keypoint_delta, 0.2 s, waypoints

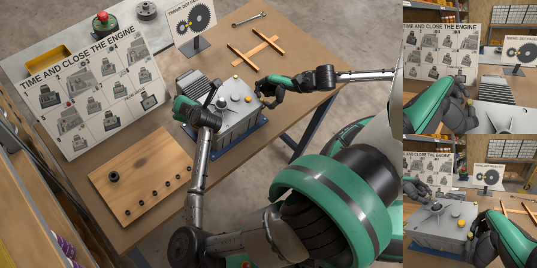R 198 922 654, -48 83 -30, -52 1 85, 11, tips 18 28 107, 18 66 108, 7 44 74, -10 40 66, -21 39 60. L -22 919 640, 25 82 52, 90 0 -43, 12, tips 18 -28 106, 17 -66 108, 6 -44 74, -10 -40 66, -22 -39 59. Base. Camera 1926, 0 87 50, 100 0 0

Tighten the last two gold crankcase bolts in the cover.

R488499517529498476521499458t500499500i500500500m500500500r500500499l500500499 L520501494454501523457501502t500500500i500500500m500500500r500500499l500500500 B500500500
